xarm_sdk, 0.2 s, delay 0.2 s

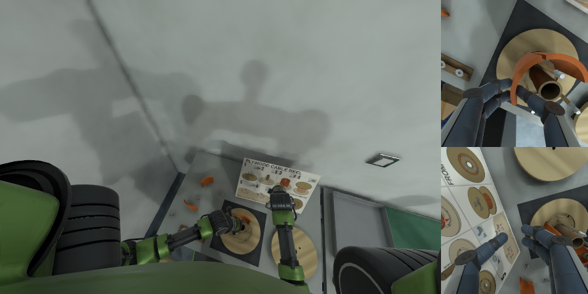R 357 -222 188, 0 0 -100, -94 34 0, 22, tips 0 -20 146, 12 19 147, -12 19 147. L 207 -26 120, -1 3 -100, 24 -97 -3, 2, tips 0 8 145, 12 -11 146, -12 -10 147. Base. Camera 101 11 1033, 55 9 -83, 15 -99 0
right.set_servo_cartesian([357.2, -221.7, 188.2, -180.0, 0.2, -110.1])
right.set_gripper_position(146)
right.move_thumb(0.0, -19.7, 145.5)
right.move_index(11.5, 19.1, 146.8)
right.move_middle(-11.5, 19.0, 146.9)
left.set_servo_cartesian([207.2, -26.0, 120.1, -178.0, -0.1, 13.6])
left.set_gripper_position(13)
left.move_thumb(0.0, 8.3, 145.3)
left.move_index(11.5, -11.3, 145.9)
left.move_middle(-11.5, -10.1, 146.5)
base.move(0.0, 0.0, 0.0)

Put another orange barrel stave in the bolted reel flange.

right.set_servo_cartesian([357.1, -221.7, 188.2, -180.0, 0.2, -110.1])
right.move_thumb(0.0, -19.6, 145.5)
right.move_index(11.5, 19.4, 146.9)
right.move_middle(-11.5, 19.1, 147.1)
left.set_servo_cartesian([210.2, -29.3, 109.1, -177.5, -0.1, 10.6])
left.set_gripper_position(2)
left.move_thumb(0.0, -0.9, 141.2)
left.move_index(11.5, -3.6, 142.5)
left.move_middle(-11.5, -1.8, 143.7)
base.move(-0.1, 0.0, 0.0)
